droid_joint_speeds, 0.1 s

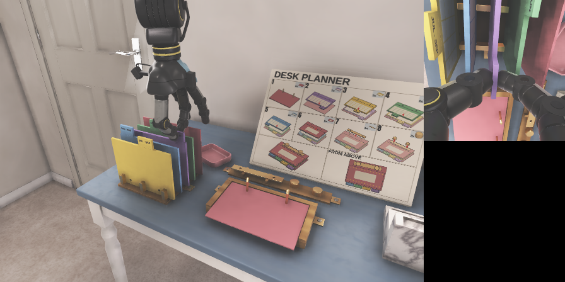R joints 39 47 44 108 -48 41 22, 704 -65 169, 6 1 -100, 98 19 6, 0, tips 0 -12 175, 30 94 176, 0 10 177, -30 94 176. Torso joints 561. Base. Camera 293 -522 450, 68 57 -46, 63 -77 -2

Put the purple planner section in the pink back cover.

[0.26, 0.21, 0.40, -0.02, -0.37, 0.27, 0.24, 1.00, 0.000, 0.000, 0.000, 0.000, 0.000, 0.000, 0.000, 0.000, 0.000, 0.000, 0.000, 0.000, -0.003, 0.000, 0.000, 0.00]
